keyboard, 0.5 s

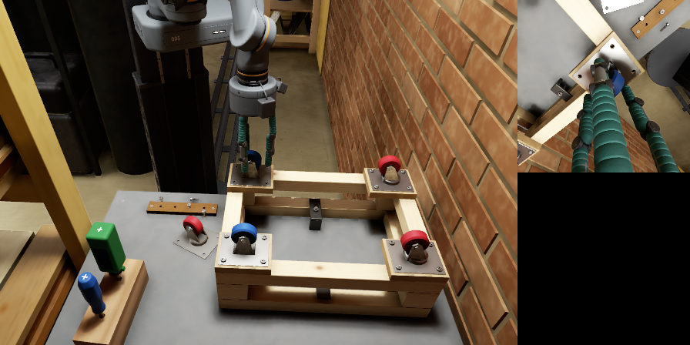R -6 576 722, 1 100 -9, -100 1 4, 56. Base. Camera 775, 1 65 76, 100 -1 0

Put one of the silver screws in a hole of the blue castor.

> a43 r57 w4 i2 e4 x35
